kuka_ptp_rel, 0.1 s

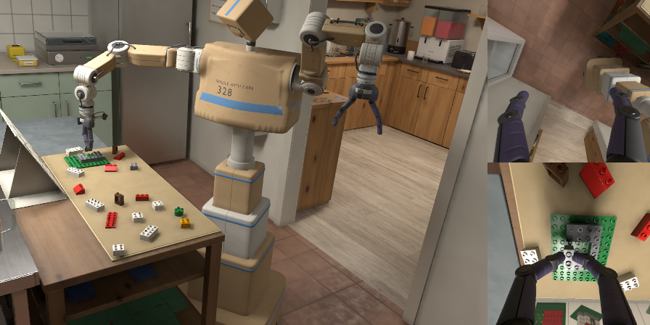R joints 95 78 -116 79 -70 5 37, 297 -596 69, -1 0 -100, 58 82 0, 8, tips 0 -13 145, 0 12 146. L joints 137 -2 94 94 84 47 -93, 300 499 384, 0 0 -100, 0 -100 0, 126, tips 0 75 146, 0 -74 147. Torso joints 595. Base. Camera 1815 643 831, -87 -30 -38, -36 93 9

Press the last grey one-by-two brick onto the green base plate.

R: GRIP(0.0)
